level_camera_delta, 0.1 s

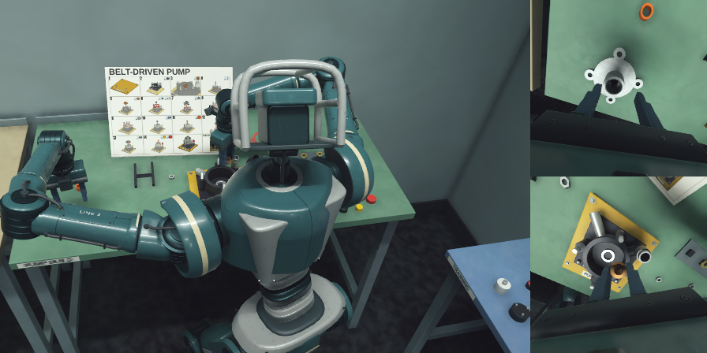R -51 956 1105, 0 100 0, 54 0 84, 27. L -480 988 927, 0 100 1, 93 -1 38, 59. Base. Camera 1082, 5 68 73, 100 -7 0

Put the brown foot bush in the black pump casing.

R480529483500500501490 L491509498500497501500
